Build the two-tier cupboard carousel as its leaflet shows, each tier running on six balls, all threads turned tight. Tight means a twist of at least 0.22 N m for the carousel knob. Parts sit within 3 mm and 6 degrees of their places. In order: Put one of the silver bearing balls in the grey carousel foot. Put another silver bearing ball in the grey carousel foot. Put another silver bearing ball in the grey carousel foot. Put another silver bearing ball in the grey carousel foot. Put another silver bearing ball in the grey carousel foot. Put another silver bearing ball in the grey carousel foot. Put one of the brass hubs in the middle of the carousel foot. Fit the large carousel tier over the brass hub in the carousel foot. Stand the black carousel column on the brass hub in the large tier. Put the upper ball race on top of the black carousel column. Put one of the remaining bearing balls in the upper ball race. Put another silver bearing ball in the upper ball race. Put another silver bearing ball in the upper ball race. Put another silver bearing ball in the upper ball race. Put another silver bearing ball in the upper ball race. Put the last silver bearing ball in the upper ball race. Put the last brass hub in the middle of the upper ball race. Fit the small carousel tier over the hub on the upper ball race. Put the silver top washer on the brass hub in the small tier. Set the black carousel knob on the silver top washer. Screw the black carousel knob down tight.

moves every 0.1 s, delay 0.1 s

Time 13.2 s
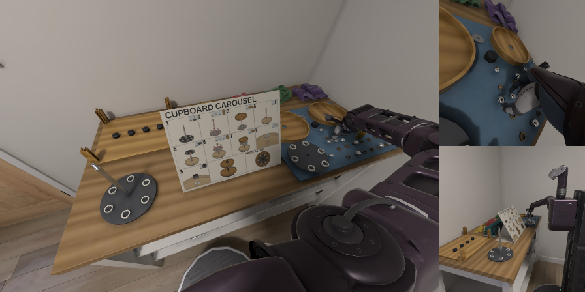C549 R630618369500600500564500577015t513520605i513558606m505537563r491534556l482533550e604550288 E474549

R498517500t500505500i500494500
R498511500
R499506499t500505500i500493500
R499502499t500505500i501493500
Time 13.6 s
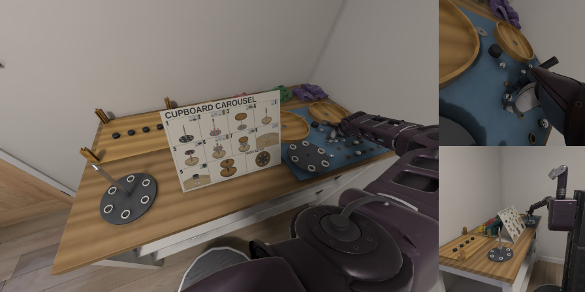C549 R630624369500600500564500577009t513523605i513554606m505537563r491534556l482533550e603552290 E474549

Rt500501499i500497499
Rt500506498i501493497m500500499r500500499l500500499
Rt501511497i501489496m500500497r500500497l500500498
Rt501512497l501500498
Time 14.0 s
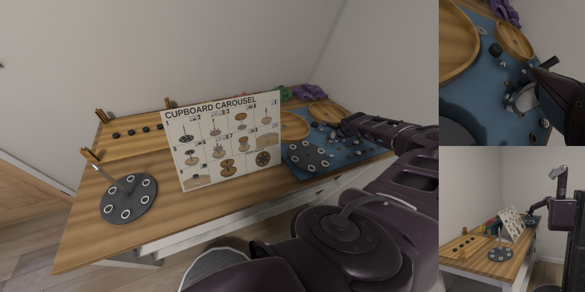C549 R630625369500600500564500577008t513524604i513551605m505537562r491534555l482533550e602553290 E474549

Rm500500497l501501498
Rm500500497r500500498l501501498
R497493499500499500500r500500498
R493483498500497501500m500500497r500500498l500500498
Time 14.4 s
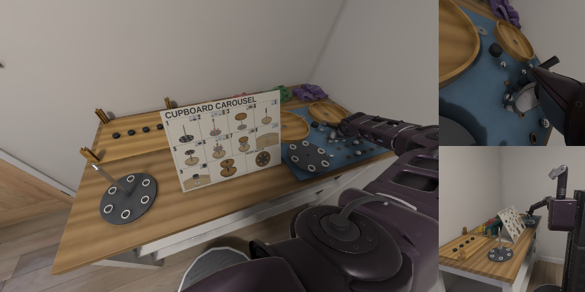C549 R630625369500600500564500577007t513524604i513551606m505537558r491534552l482534547e602553290 E474549

R484473494501494502500
R472467490501488504500m500500497r500500498l500500498
R463465487501484506500
R458466486501482507500e509486472
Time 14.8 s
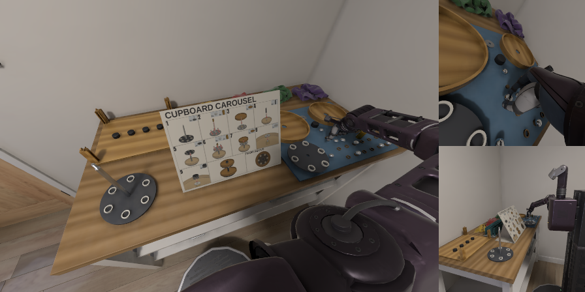C549 R621612366496600501552502586007t513524604i513551606m506537555r492534550l482534545e606546281 E474549

R455468485502481507500m500500498r500501498l500501498e508489474
R454471485502480507500e506491477
R454472485502480507500e505494479
R454474485502480507500e504497481
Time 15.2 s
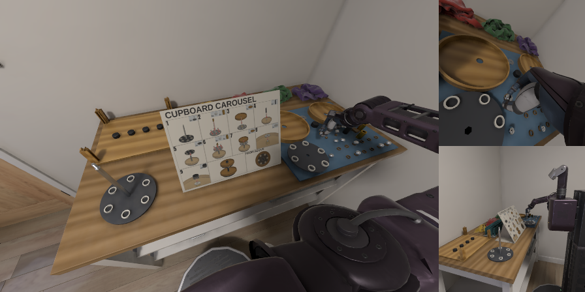C549 R605602361488599501531503595007t513525604i513551606m506537553r492535548l482534543e609542273 E474549

R453475485503480507500m500501499r500501499l500501500
R453476486503480506500
R452477486504480506500
R452478486504480506500
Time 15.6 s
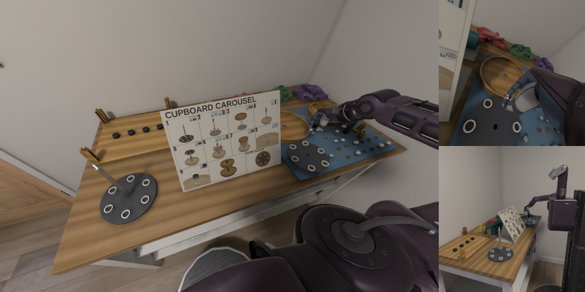C549 R587592355480598501504500600008t513525604i513551606m506538552r492536547l482535543e610541266 E474549

R451479485504481506500
R450480486503481506500
R449481486504480506500
R449482486504480506500
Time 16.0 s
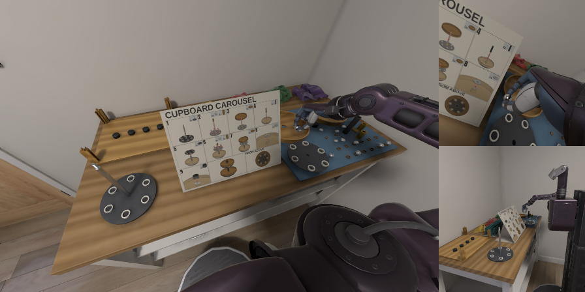C549 R568584349473596500478494597008t513525604i513551606m506538552r492536547l481535543e611541264 E474549

R448483486504480505500
R446485486504480505500
R445486486505480505500
R444487486505481504500
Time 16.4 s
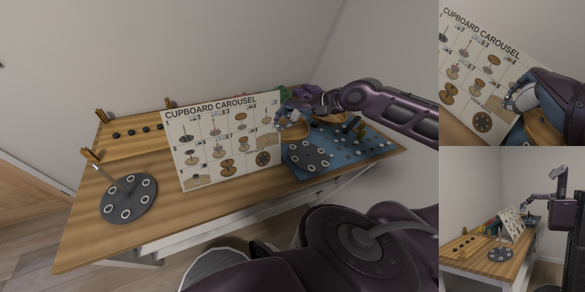C549 R547577343467594497453486587008t513525604i513551606m506538552r492536547l481535543e610543268 E474549

R443487486505481504500
R442488487505481503500
R441489488505481503500
R442490488505481502500
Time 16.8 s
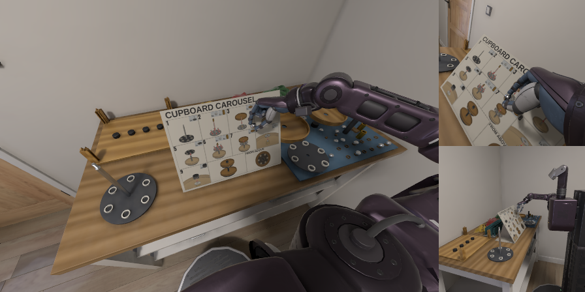C549 R525572337464593495433478570008t513525604i513551606m506538552r492536547l481535543e607546279 E474549

R441490488505482502500
R441490489505483502500
R441490490505483501500
R440490491506483501500e460505548
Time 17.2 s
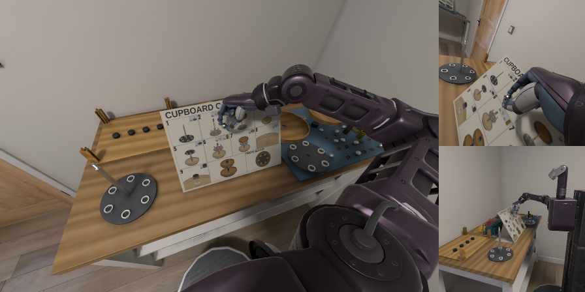C549 R502568333463593492418472550008t513525604i513551606m506538552r492536547l481535543e598550297 E474549

R440490491506483500500e455501545
R441491491506484499500e451499541
R440493491506484499500e446501538
R440494491506485498500
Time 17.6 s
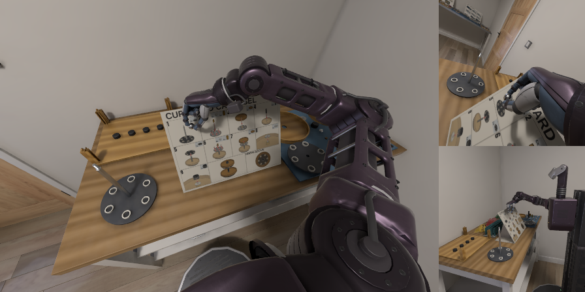C549 R478565329466594491409470527008t513525604i513551606m506538552r492536547l481535543e580553316 E474549

R441497491506485498500
R441499491506484497500
R440504490506484497500
R441508489506484496500
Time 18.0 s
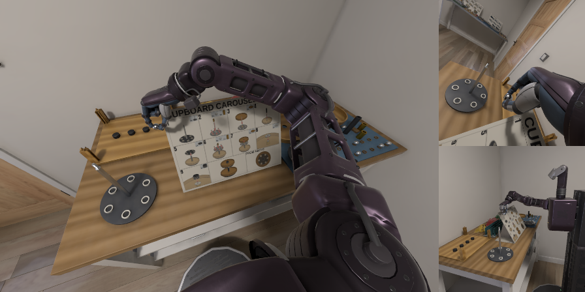C549 R455564326472596491404472504008t513525604i513551606m506538552r492536547l481535543e555551328 E474549

R443514488506484495500e437498505
R445519487506484495500e439499500
R448525485506485495500
R451532484506485494500
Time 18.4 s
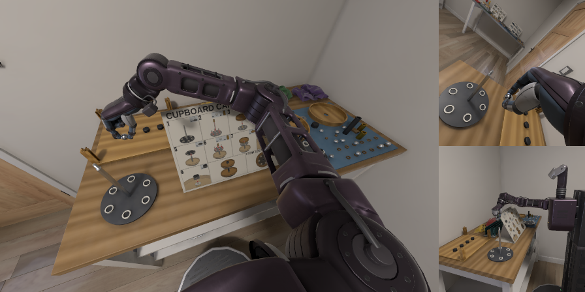C549 R433571321481598493404480480008t513525604i513551606m506538552r492536547l481535543e529551330 E474549

R456537484505485494500
R460541484504486494500
R465545484504487494500
R470545485503489495500
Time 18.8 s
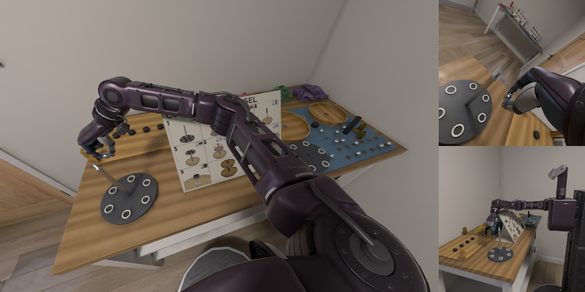C549 R416585315491599496409490460008t513525604i513551606m506538552r492536547l481535543e507556325 E474549

R476545487503491496500
R481543489502492497500e473512482
R485540491502494497500e477509483
R488536494502496498500e481509485
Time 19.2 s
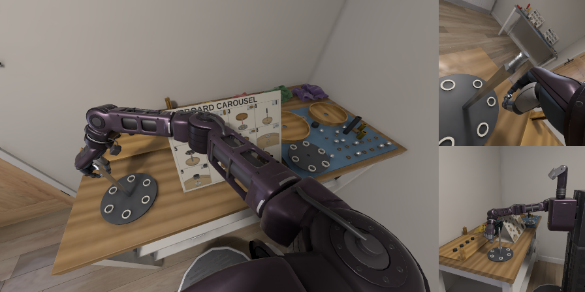C549 R407603310497600498415497448008t513525604i513551606m506538552r492536547l481535543e493562317 E474549

R492534495501497498500
R495530496501497499500
R497525497
R498521498
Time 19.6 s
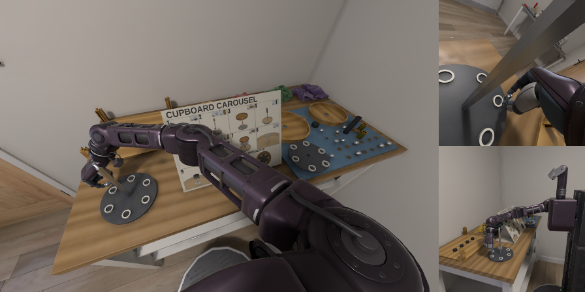C549 R403616309500600500417499444008t513525604i513551606m506538552r492536547l481535543e486567311 E474549

R499517499t501505499i501495499
R500513499t501500500i500499500
R500507499t500498500i500502500
R500503499t500496500i500504500
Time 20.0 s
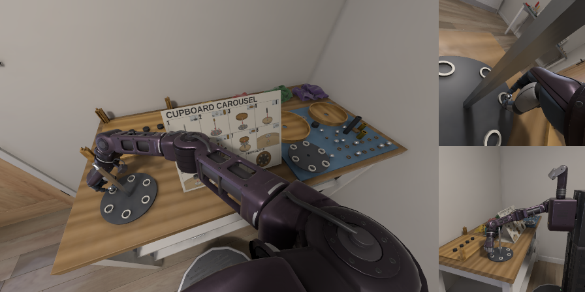C549 R403623309499600500417499444009t513524605i513552606m506538552r492536547l481535543e485571308 E474549

Rt500495500i500507500m500500502r500500501l500500501
Rt500496500i500506500m500497504r500499504l501498504
Rt500499500m500500506r500499503l500499503
Ri500501500m500500505r500499505l501498505
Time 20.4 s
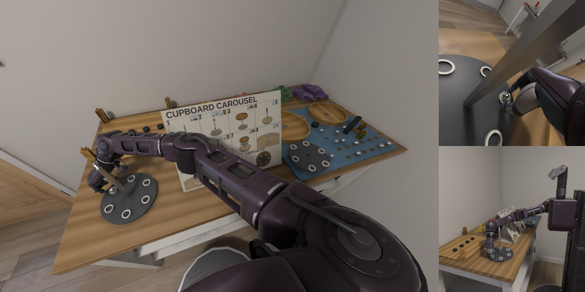C549 R403623309499600500417499444016t513519605i513559606m506536555r492535549l482534545e484571308 E474549

Rm500500505r500499504
R502500499m500500504r500499504
Rm500499503r500500502
R502500499r500500502l500500501
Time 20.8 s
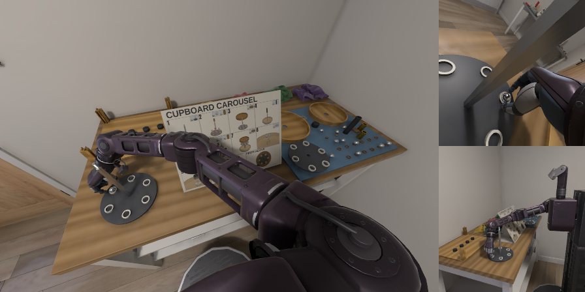C549 R403623309499600500417499444016t513520605i513559606m506537561r492534554l482533549e485571308 E474549

Rr500500501
hold
hold
R501487499
R503474500500501500500
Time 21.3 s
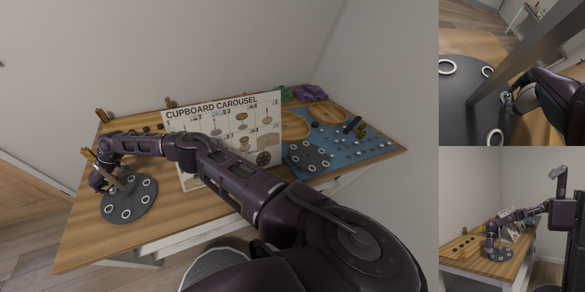C549 R404623309499600500417499444016t513520605i513559606m506536562r492534555l482533550e485571309 E474549

R508459504500504500500
R514451508500507500500e521472523
R520446511499509500500e527469525
R525447512499511500500e530469524
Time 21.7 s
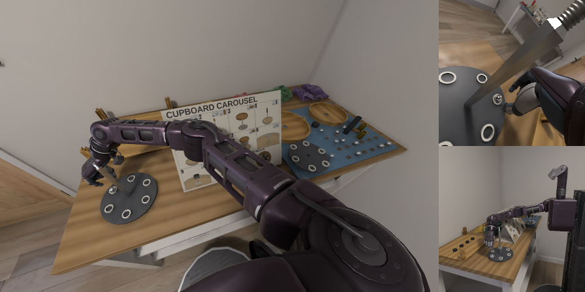C549 R406609310499600500415499448016t513520605i513559606m506536562r492534555l482533550e491564315 E474549

R529449514499513500500e534471522
R533451515500514500500
R536454515500515500500
R539457515499515500500e543473514
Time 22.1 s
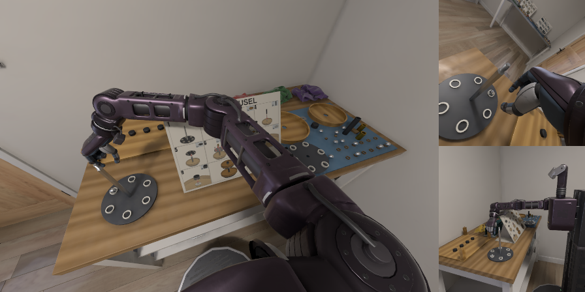C549 R417590316499600500407499463016t513520605i513559606m506536562r492534555l482533550e505554324 E474549

R542460515499515500500e546474511
R546464514499515500500e548478508
R550469513500516501500e553481505
R553475512500516501500e556487502
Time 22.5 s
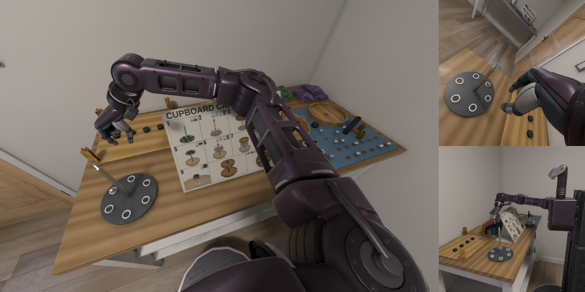C549 R434573323498600499401498484016t513520605i513559606m506536562r492534555l482533550e523542329 E474549

R556481511500515501500e558491498
R557486509500514501500e558494494
R558492508500514501500e558500490
R560496507500514501500e560502485
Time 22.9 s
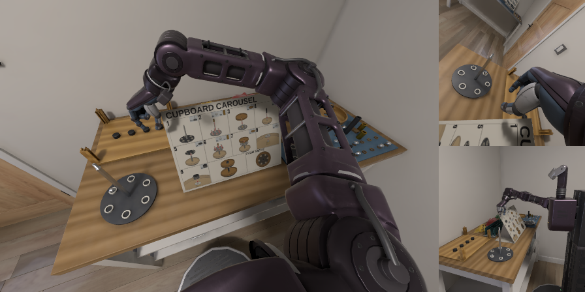C549 R456565327495600501400495505016t513520605i513559606m506536562r492534555l482533550e546538329 E474549

R560501507499513500500
R560503506499513500500
R560506506500513500500
R559508506500512500500
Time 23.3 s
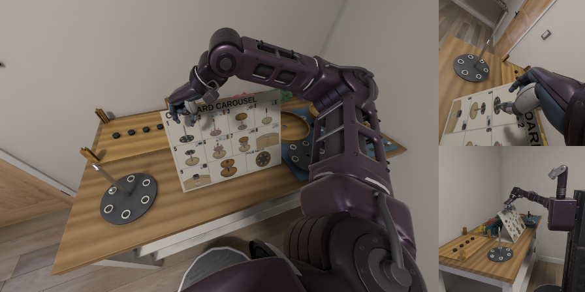C549 R480564331494600501403493524016t513520605i513559606m506536562r492534555l482533550e570540321 E474549

R559510506500512500500
R559512507500512500500
R558513507500513499500
R557512507500513498500
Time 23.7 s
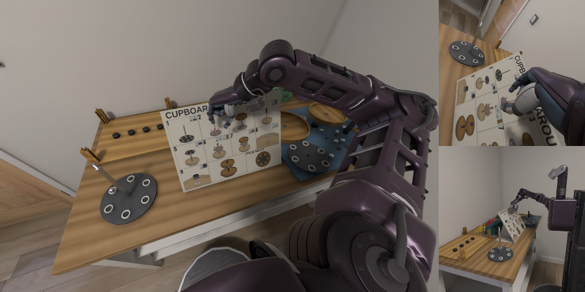C549 R504568334493600503409492541016t513520605i513559606m506536562r492534555l482533550e590546307 E474549

R557512508500513498500
R557513510500513497500
R557513511501514497500
R556513512501514496500
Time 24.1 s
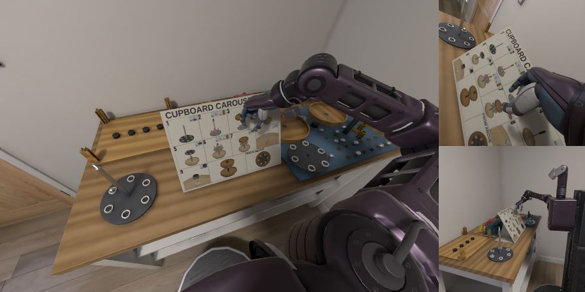C549 R528573337495600504418494556016t513520605i513559606m506536562r492534555l482533550e603549289 E474549

R556513513501515495500
R555513514501515495500
R554514515501515495500
R554515516501516495500
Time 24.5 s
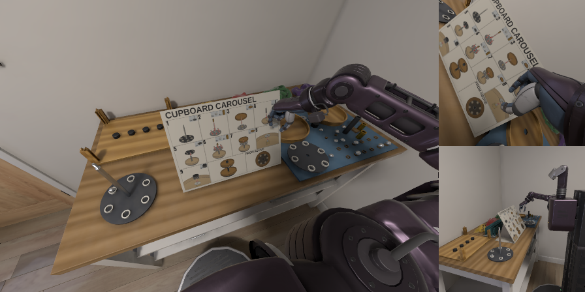C549 R551579343501600506431497572016t513520605i513559606m506536562r492534555l482533550e609550275 E474549

R554515516501516494500
R554515517502516494500
R553516518502516494500
R553518518502517495500
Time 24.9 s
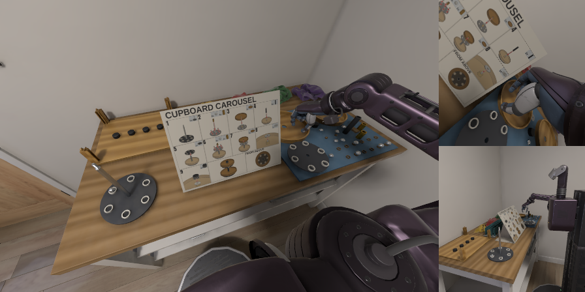C549 R573585349509599506448500585016t513520605i513559606m506536562r492534555l482533550e611549268 E474549

R552519518501517495500
R553520518501517495500
R551520519502516495500
R551521519502516496500
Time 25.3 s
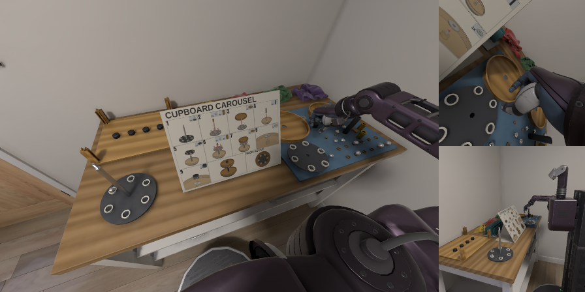C549 R595592356517599504469501595016t513520605i513559606m506536562r492534555l482533550e611548268 E474549

R551523519501516496500
R550525518501517496500
R549525518501516497500
R545525517501515497500
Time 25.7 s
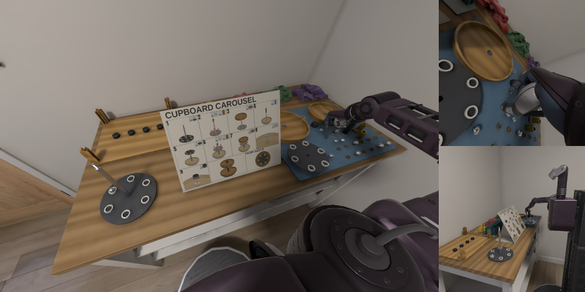C549 R617602363522598501491501600016t513520605i513559606m506536562r492534555l482533550e609549274 E474549

R539525515501513497500
R531524513501511498500
R521520509501507498500
R512516506500504499500
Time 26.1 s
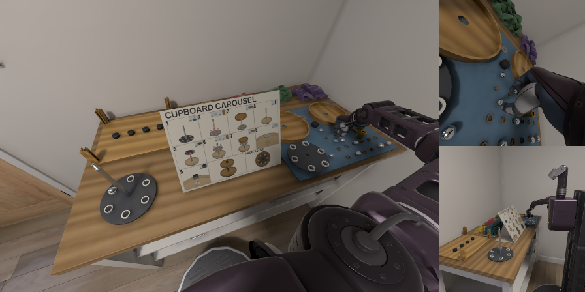C549 R634612369524597497509501600016t513520605i513559606m506536562r492534555l482533550e605551284 E474549

R504511503500502499500e494507510
Re497505505
R498501500
hold
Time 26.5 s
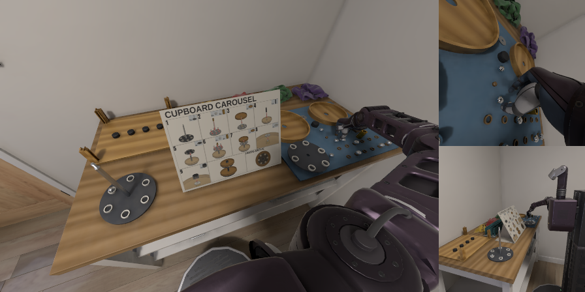C549 R637616370525597496513501599016t513520605i513559606m506536562r492534555l482533550e603553289 E474549

hold
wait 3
R496499500
hold
R497499499
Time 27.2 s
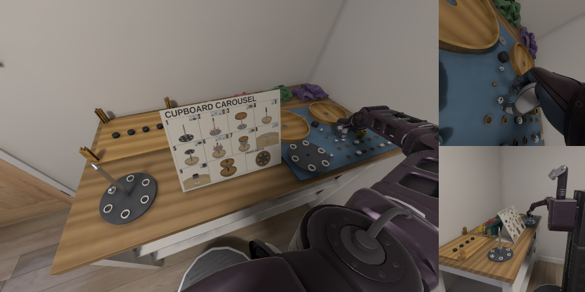C549 R637616371526597496513501599016t513520605i513559606m506536562r492534555l482533550e603553289 E474549

hold
hold
hold
R501507499
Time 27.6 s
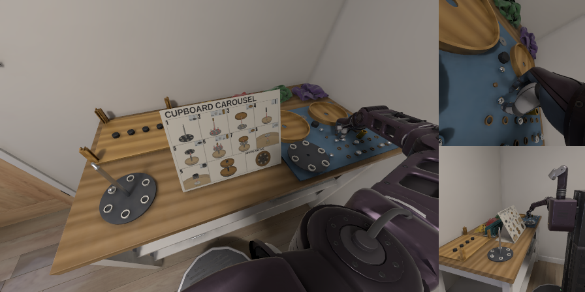C549 R637616370525597496513501599016t513520605i513559606m506536562r492534555l482533550e603553289 E474549

R503514499501501500500
R504518500
R503516499t500505500i500493500
R502511499
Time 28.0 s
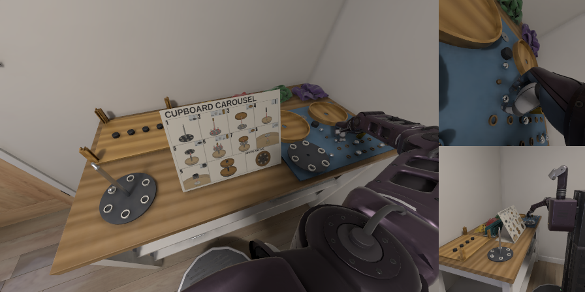C549 R639622371525597497514500599015t513520605i513559606m506536562r492534555l482533550e602554291 E474549

R500505499t499505500i500492499
Rt500505500i501492499
R498500499t500502499i501496499
Rt501507498i501492498r500500499l500500499
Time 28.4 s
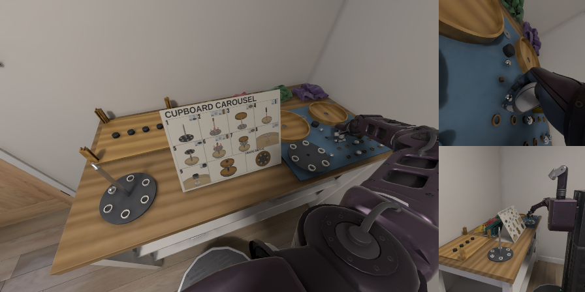C549 R639624371525597497514500599008t513524605i513552606m506536562r492534555l482533550e601555293 E474549

Rt501511496i501489496m500500497r500500497l500500498
Rl501500498
Rt501511497i502488496l501500498
Rm500500497r500500498l501501498
R496493498500499500500r500500498l500500498
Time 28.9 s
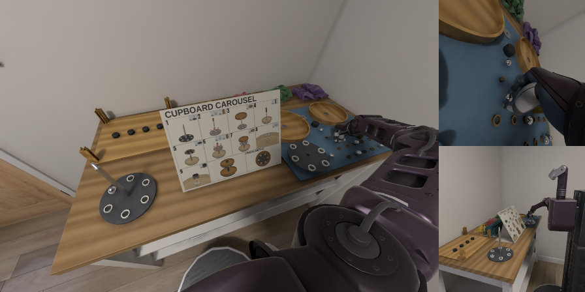C549 R639624370525597497514500599007t513524604i513551605m506536559r492534553l483533548e601555293 E474549

R492484497499498500500
R483474493498495501500m500500497r500500498l500500498
R470467488498490502500
R460465484497487503500
